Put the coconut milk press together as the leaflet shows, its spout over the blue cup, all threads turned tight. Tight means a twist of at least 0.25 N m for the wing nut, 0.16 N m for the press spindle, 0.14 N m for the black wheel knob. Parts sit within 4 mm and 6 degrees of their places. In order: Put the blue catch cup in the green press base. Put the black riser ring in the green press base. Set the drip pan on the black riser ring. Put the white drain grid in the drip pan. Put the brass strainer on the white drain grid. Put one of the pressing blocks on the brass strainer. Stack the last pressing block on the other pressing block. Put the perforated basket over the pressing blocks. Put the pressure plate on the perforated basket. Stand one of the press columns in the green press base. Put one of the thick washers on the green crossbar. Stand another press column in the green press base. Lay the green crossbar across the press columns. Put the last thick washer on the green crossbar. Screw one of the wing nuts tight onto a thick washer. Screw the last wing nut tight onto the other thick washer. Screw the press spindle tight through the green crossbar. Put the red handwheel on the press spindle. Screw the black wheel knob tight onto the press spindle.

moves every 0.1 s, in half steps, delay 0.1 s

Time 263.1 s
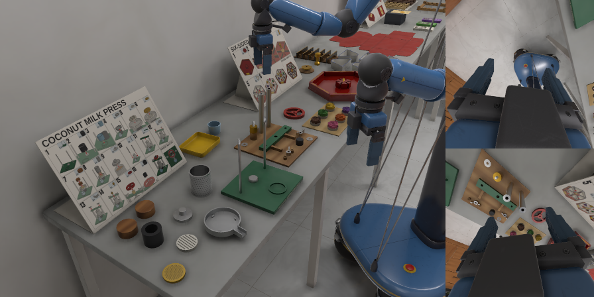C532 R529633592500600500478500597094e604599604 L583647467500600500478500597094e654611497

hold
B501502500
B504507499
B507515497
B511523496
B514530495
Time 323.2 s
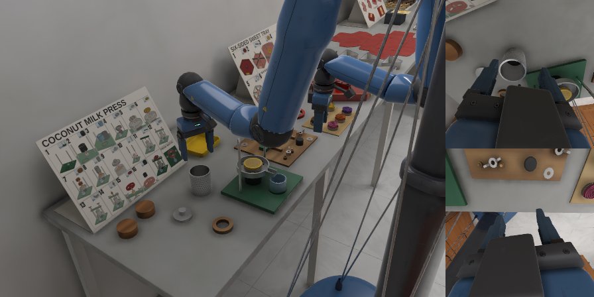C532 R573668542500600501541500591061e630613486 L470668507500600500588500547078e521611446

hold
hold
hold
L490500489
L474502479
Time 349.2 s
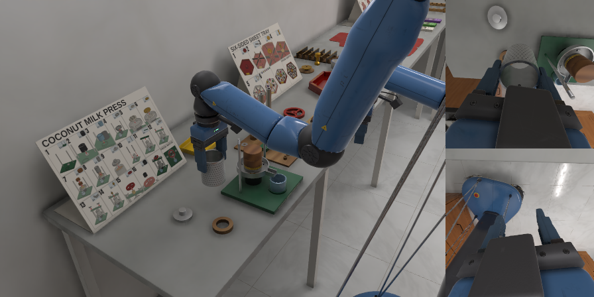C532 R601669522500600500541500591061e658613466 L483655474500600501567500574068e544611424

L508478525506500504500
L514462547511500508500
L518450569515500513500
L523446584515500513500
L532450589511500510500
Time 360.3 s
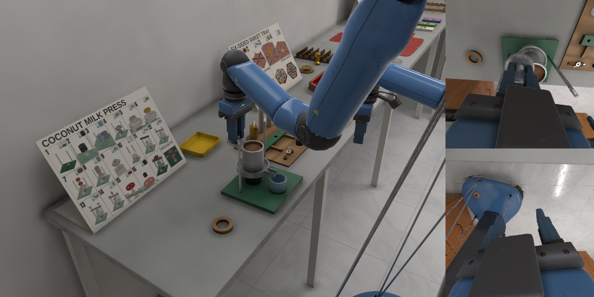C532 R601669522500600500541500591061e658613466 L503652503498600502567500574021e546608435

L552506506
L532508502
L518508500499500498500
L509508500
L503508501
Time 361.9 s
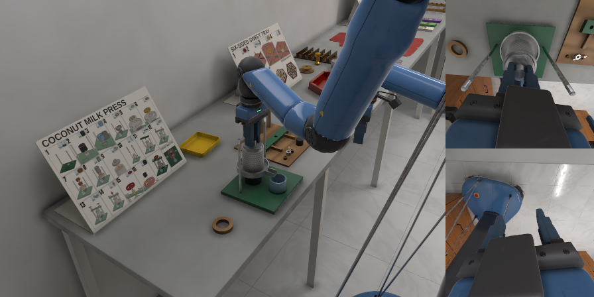C532 R601669522500600500541500591061e658613466 L514659505500600500567500574021e550609434

hold
L500500500
hold
hold
L500500500500500500510
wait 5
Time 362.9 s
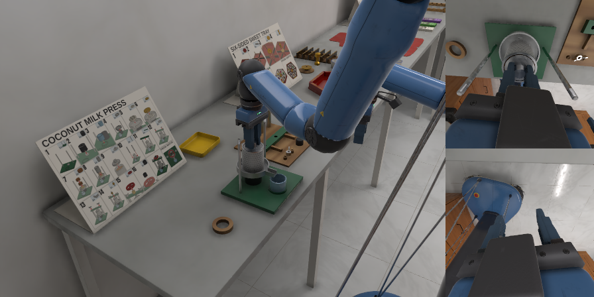C532 R601669522500600500541500591061e658613466 L514660505500600500567500574021e551609434

hold
hold
hold
hold
R490496507501500502500 L502492499
R476492520502502504480 L501482497
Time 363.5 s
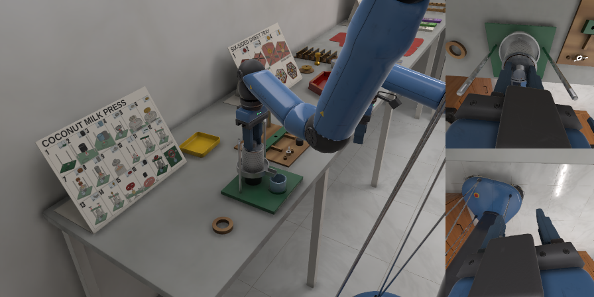C532 R601669523500600500541500591061e658613466 L514660505500600500567500574031e551609434

R457486536504504505500 L504470489
R440480551506506508500 L507462474
R427476560507508510500 L513470445
R420474565508508512500 L517484416
R420472565508508512500 L515496402
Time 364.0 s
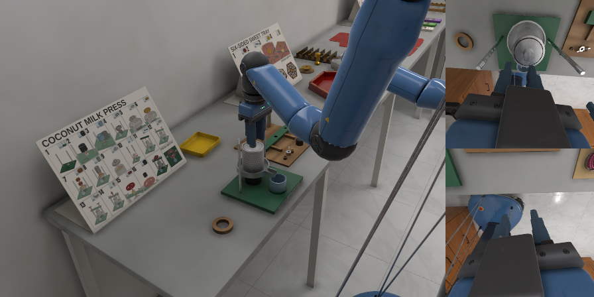C532 R585664535493600506546498589041e649615475 L516653496500600500567500574031e553611429

R420470565508508512500 L509504400
R419470568508508512500 L505508409500500500500
R419472568508506512500 L502510421
R419472568508506512500 L501508437
R421472567507508510500 L500506453
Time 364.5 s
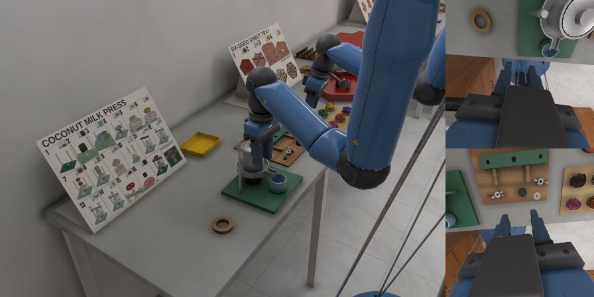C532 R563656554483598513552498585041e632613491 L518654471500600501567499574031e563615410

R421472567507508510500 L500504469
R421472567508508512500 L499504480
R421472567508508512500 L499502489
R422472564505508511500
R429478559505506511500
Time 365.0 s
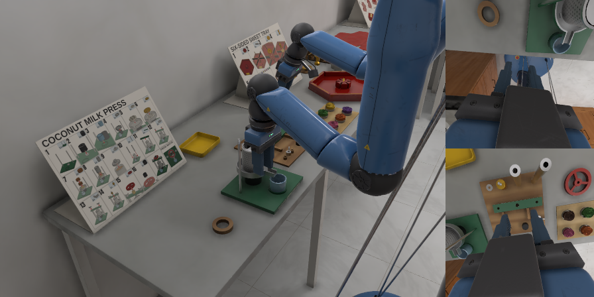C532 R541649572475594521559498581041e616605505 L518655465500600500567500574031e567615404

R438484555505506511500
R450494544504506509500
R463500534503504507500
R476506520504504505500
R487508511
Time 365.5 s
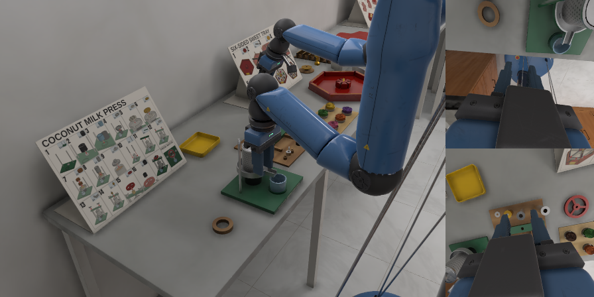C532 R526646585469591526563500578041e604596516 L518655465500600500567500574031e567615404

R495506503501500502500
hold
R503500501501500502500
hold
hold
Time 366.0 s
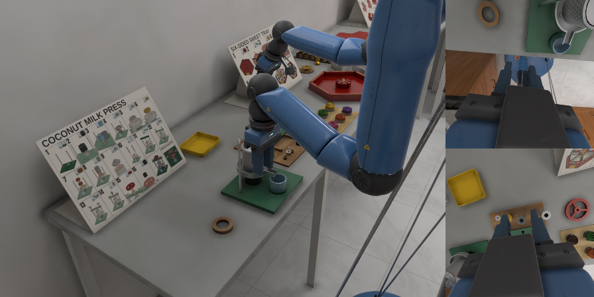C532 R525648585467591527564500577041e603595516 L518655465500600500567500574031e567615404

hold
hold
hold
R501500497
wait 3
R500512500
R502528499
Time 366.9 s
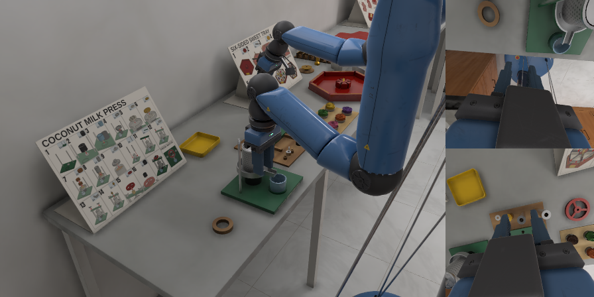C532 R525648585467591527564500577041e604595516 L518655465500600500567500574031e567615404

R502544499
R502556499
R502556499
R502548499
R500532500
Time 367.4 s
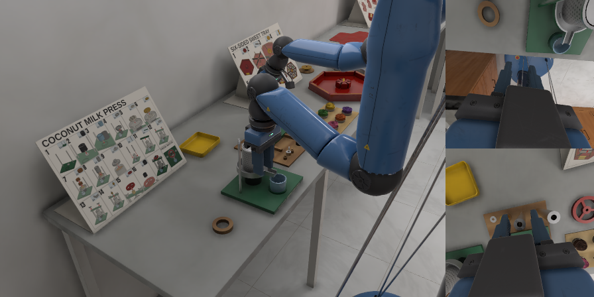C532 R525661585468591527564500577041e603595516 L518655465500600500567500574031e567615404

R500518500
R500508500
hold
hold
R500498500500500500469
hold
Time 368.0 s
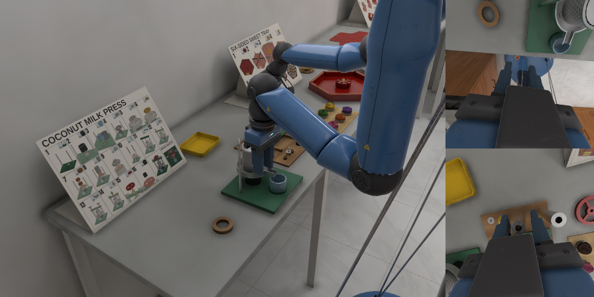C532 R525665585467591527564500577041e602594517 L518655465500600500567500574031e567615404

hold
hold
hold
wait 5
R502492499 L498506492
R502480499 L497514479
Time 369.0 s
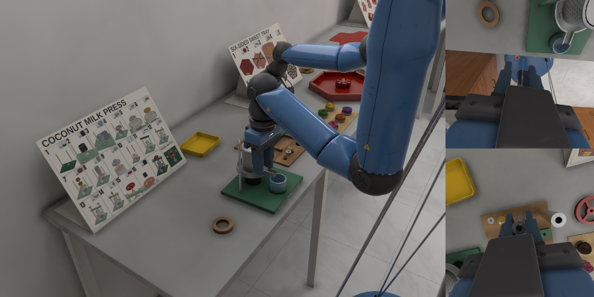C532 R525665585467591527564500577024e602594517 L518655465500600500567500574031e567615404

R499458498 L492524460
R498438492 L488534443
R497428466500500496500 L487538437
R496428437498498492500 L488536439
R489432418497496493500 L489532450
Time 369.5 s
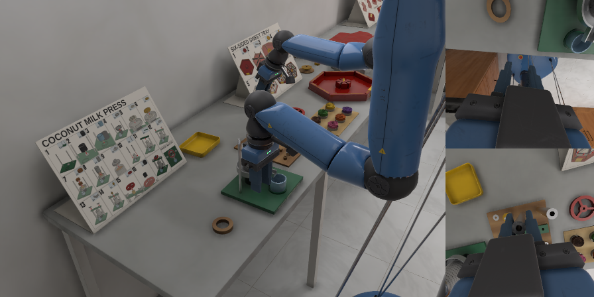C532 R525653582469591527564499577024e604596514 L516663454500600500567499574031e573614399

R484440412496496495500 L491524462
R479444410 L495516476
R475448408500496500500 L496508487
R473450407 L499504494
R471452407499496503500
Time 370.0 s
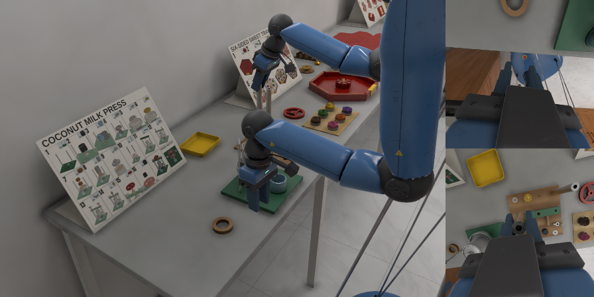C532 R521636558471593524561498579024e604601504 L513669444500600500567500574031e578613397

R470450406
R471450407501498502500
R471450407502498504500
R471450407
R473450408501498502500
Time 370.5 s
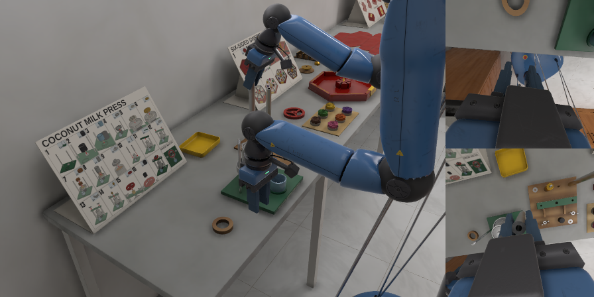C532 R513623533468592524559499581024e601601494 L513669444500600500567500574031e578613397

R473448408501496502500
R473450408
R473452408501498502500
R474458415
R479464424
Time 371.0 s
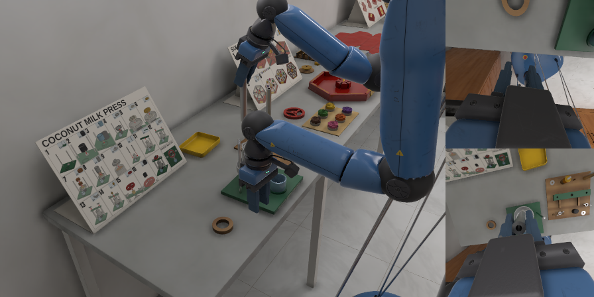C532 R506609507467591524558499582024e593598485 L513669444500600500567500574031e578613397

R483476437498498501500
R487486451
R492498466
R496504482501500502500
R498506492
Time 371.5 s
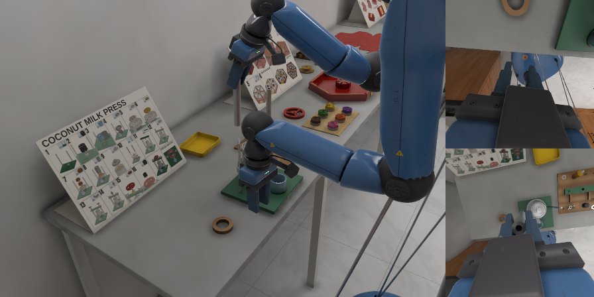C532 R502604491466591524557500582024e588595478 L513669444500600500567500574031e578613397

R499508498
R500506500
R501504502
hold
hold
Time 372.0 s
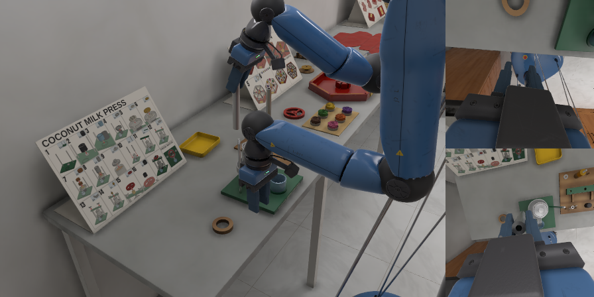C532 R501606490465591524557500582024e589595477 L513669444500600500567500574031e578613397

hold
R502508499
R504518498499500498500
R504526498
R502528499499500498500
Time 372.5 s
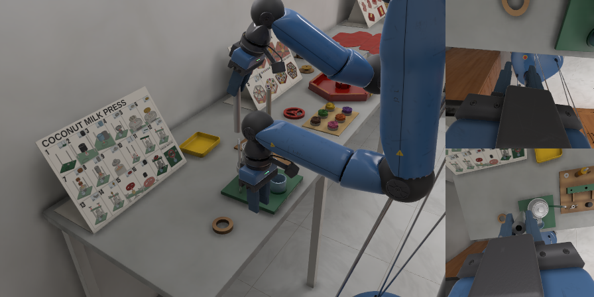C532 R502609490466591524557500582024e590596477 L513669444500600500567500574031e578613397

R502522499
R502514499
R502510499
R502506499
R502504499
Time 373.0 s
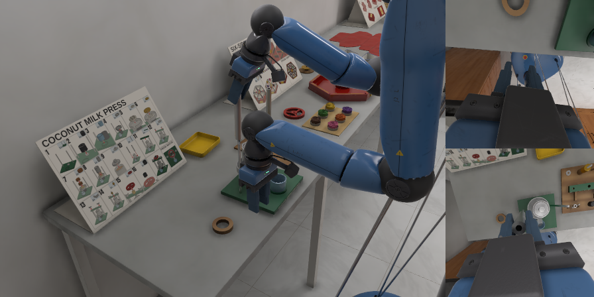C532 R502614490467591524557500582024e592597477 L513669444500600500567500574031e578613397

R500504500
R500504500
R500504500
hold
hold
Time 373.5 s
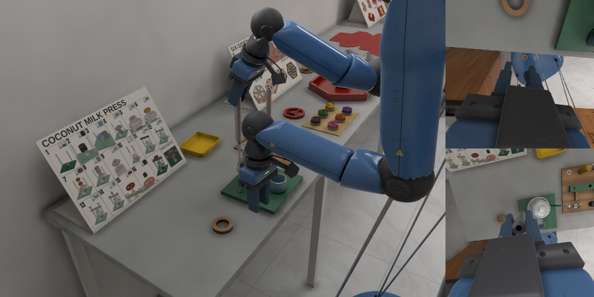C532 R502616490467591524557500582024e593598477 L513669444500600500567500574031e578613397

hold
R502510499
R502524499
R500546500
R500564500
R502574499
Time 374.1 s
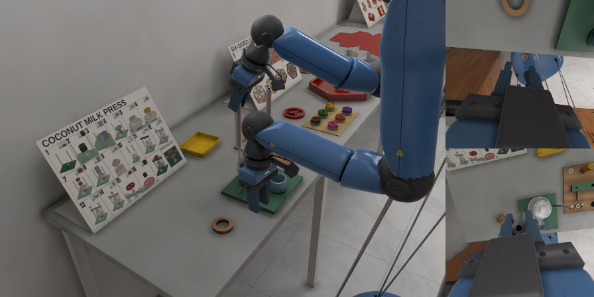C532 R502621490467591524557500582024e595599477 L513669444500600500567500574031e578613397

R502576499
R502578499
R500578500
R500576500
R501574502
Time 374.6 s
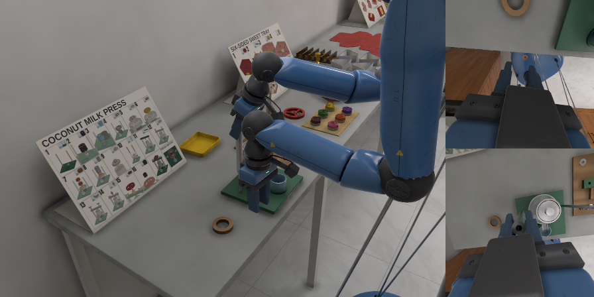C532 R502643490467591524557499582024e600603477 L513669444500600500567500574031e578613397

R503566501
R502554499
R502540499
R502528499
R502518499
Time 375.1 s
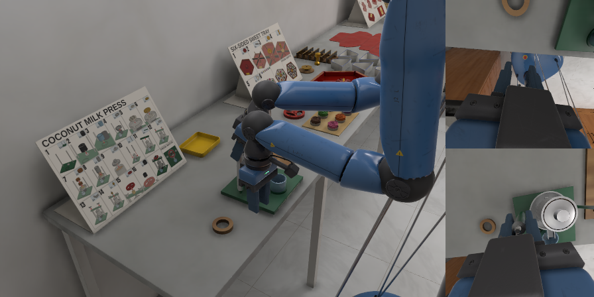C532 R502660490466591524557500582024e601603478 L513669444500600500567500574031e578613397

R502512499
hold
R503500501
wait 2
R502502499499500498510
R502502499499500498509
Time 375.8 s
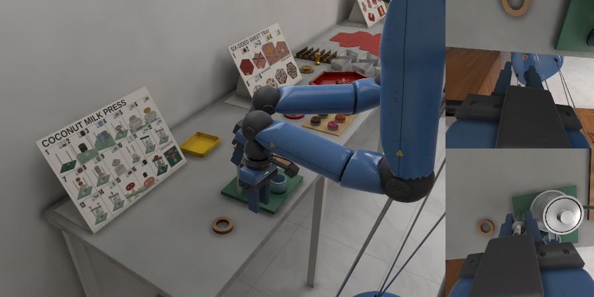C532 R502663490466591524557500582024e601603478 L513669444500600500567500574031e578613397

hold
hold
R498498501
hold
R500498500
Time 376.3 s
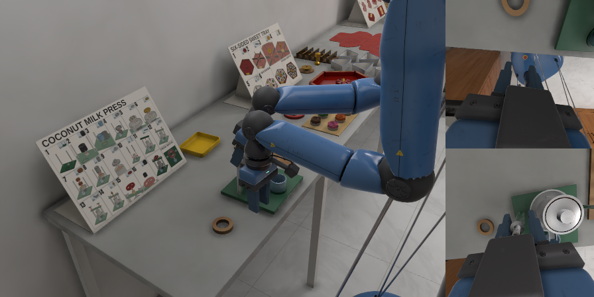C532 R502664490467592523557499582033e601603478 L513669444500600500567500574031e578613397

hold
hold
R500492500 L506498499500508500500
R500482500 L517498498500518500505
R500462500 L531500500500532500500
R502444499 L545500501500544500500
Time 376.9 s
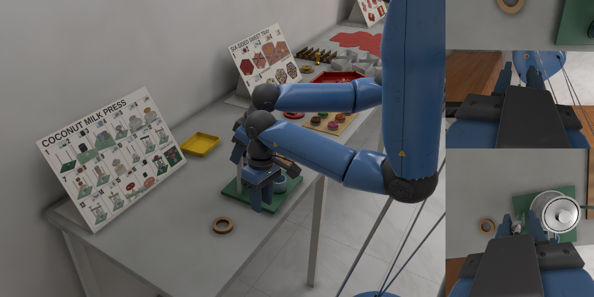C532 R502661490467592523557500582033e601603478 L516669444500600500574500567033e579613396

R504428498498500501500 L555500500500554500500
R508418498496502500500 L558498501500558500500
R527418505493504499500 L554498501500554500500
R547428515489504496500 L545500501500548500500
R570462530487506491500 L538500500500538500500
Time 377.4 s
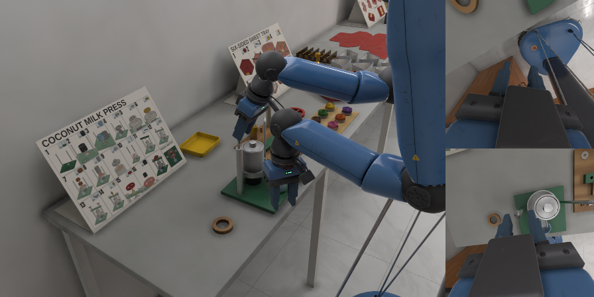C532 R506640491468593520558503581033e602604478 L530669444500600500597500523036e584610386

R585496543488508488500 L530500501502530499500
R590518548491510486500 L521500501500520500500
R591528550491510486500 L512500501500512500500
R591530550491508486500 L504500500
R588530549491508486500
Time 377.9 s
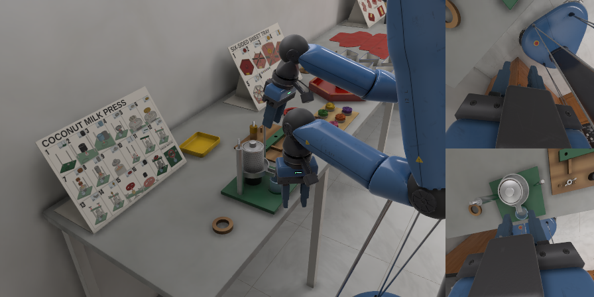C532 R529641503479597512565505576033e615609483 L536669444500600500600500501036e585609381

R588530549491508486500
R590532548492508488500
R588530549494508487500
R586528545493508486500
R578526542492508488500
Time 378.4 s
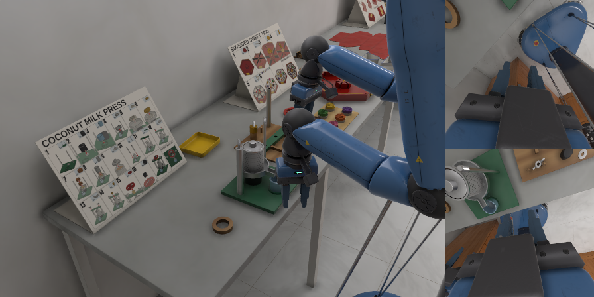C532 R554649516491599505570503571033e629613484 L536669444500600500600500502036e585609381

R569522538493506490500
R556518528496504491500
R542514522497504495500
R528510516498504496500
R518506509500502496500
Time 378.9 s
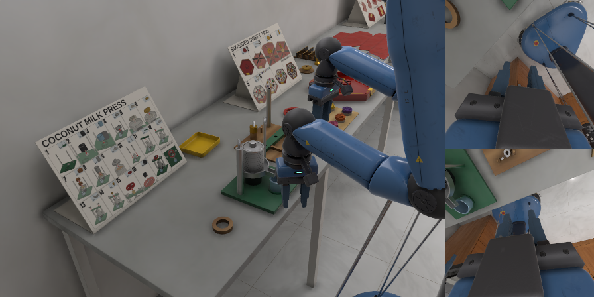C532 R570655525498600500574501567033e636614484 L536669444500600500600500502036e585609381

hold
hold
hold
B501498500
B507491500
R501500502 B515481500
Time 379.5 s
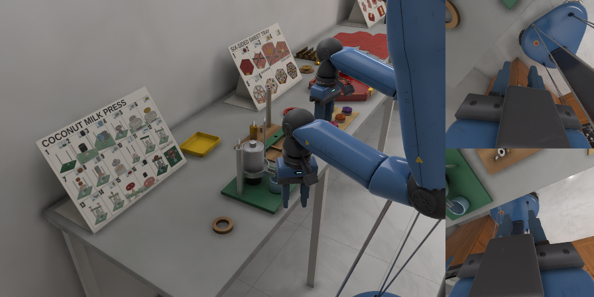C532 R571655526500600500575500567033e637614484 L536669444500600500600500502036e585609381

B523471500
B529464500
B533459499
R502502508498500501500 B535456499
B536455500
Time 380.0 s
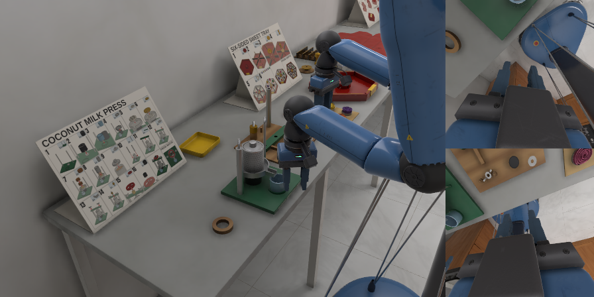C532 R575655546500600500575500567033e640614504 L540669465500600500600500502036e588609401

B534457500
B531461500
B526468500
B520475500
B513484499
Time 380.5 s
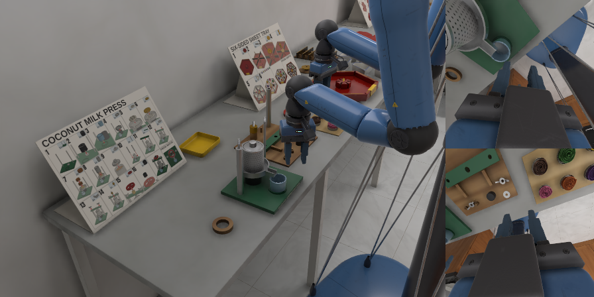C532 R580655576500600500575500567033e645614533 L545669494500600500600500502036e593609430

B506493500
hold
R497496490
hold
hold
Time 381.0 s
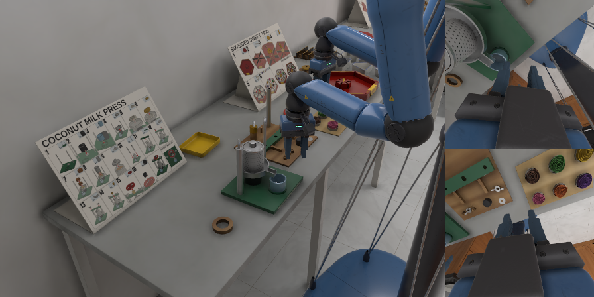C532 R581655580500600500575500567033e646614538 L546669499500600500600500502036e594609435

hold
L499498516498500501500 B500500500
L496494529497500504500
L492490548496502506500
L488488568495502507500
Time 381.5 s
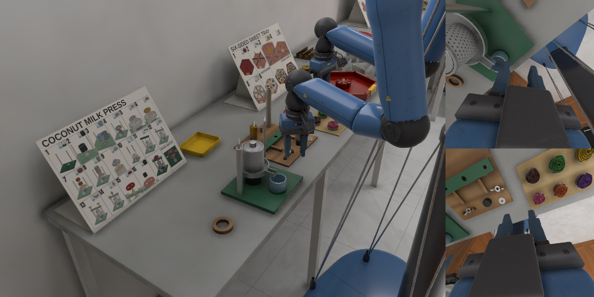C532 R581655581500600500575500567033e646614538 L545668502498600499600502502036e591610436

L483488588495502507500
L478490597493502508500
L472496598495502507500
L463506593497500504500
L451516583497500499500
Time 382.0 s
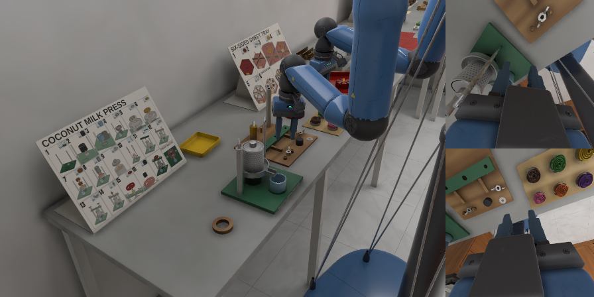C532 R580655580500600500575500567033e646614538 L540666525491599493600509499036e577615456

L444524576500500496500
L440530573503498496500
L439534572503498496500
L440538569505498496500
L441542566506498495500
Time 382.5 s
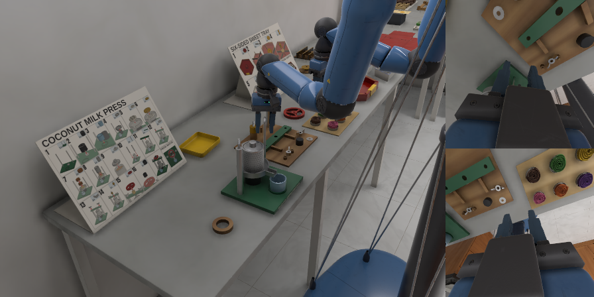C532 R580655580500600500575500567033e646614538 L524673547494600493600506500036e564612480

L449544556506500495500
L456544543507500497500
L468542531507500497500
L479536521505500497500
L488526512504500498500
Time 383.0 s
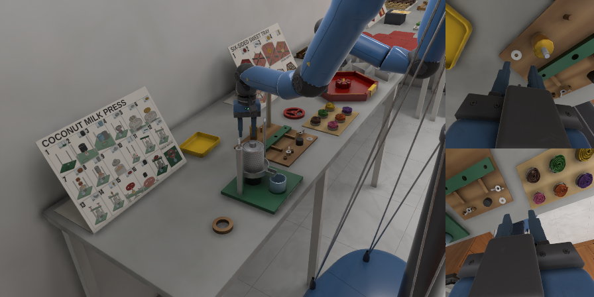C532 R580655580500600500575500567033e646614538 L511685561499600497600501501036e552604497

L495516507
L497506504503500501500
hold
hold
hold
